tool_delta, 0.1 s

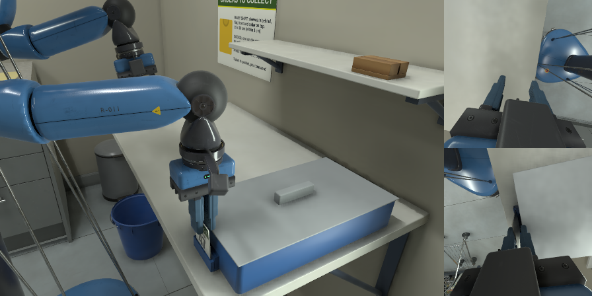R -28 351 424, 0 100 0, 88 0 47, 13. L -195 253 773, 22 97 -12, -90 16 -39, 50. Base. Camera 1257, 1 44 90, 100 -1 0

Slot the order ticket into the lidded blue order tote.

R500500500500500500513 L500500500 B500500500
